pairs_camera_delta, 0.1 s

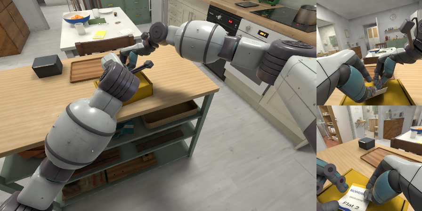R -166 -150 726, -35 89 28, -79 -44 43, 0, tips 22 47 153, 24 70 155, 8 54 93. L -151 -133 632, 5 13 99, 65 75 -13, 4, tips 22 -41 153, 24 -76 155, 9 -54 92. Base. Camera 516, 0 -69 -72

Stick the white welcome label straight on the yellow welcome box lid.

R: position x=-1 y=+4 z=+3 rotation rx=+0.0 ry=+0.0 rz=-0.1 grip=+1 thumb thumb_x=-3 thumb_y=-5 thumb_z=+1 index index_x=+0 index_y=+1 index_z=+0 middle middle_x=+0 middle_y=+0 middle_z=+0 | L: position x=+7 y=+12 z=+5 rotation rx=-0.1 ry=+0.0 rz=+0.0 grip=+1 thumb thumb_x=+0 thumb_y=+0 thumb_z=+0 index index_x=+0 index_y=+0 index_z=+0 middle middle_x=+0 middle_y=+0 middle_z=+0 | base forward=+0 left=+0 turn_left=+0.0
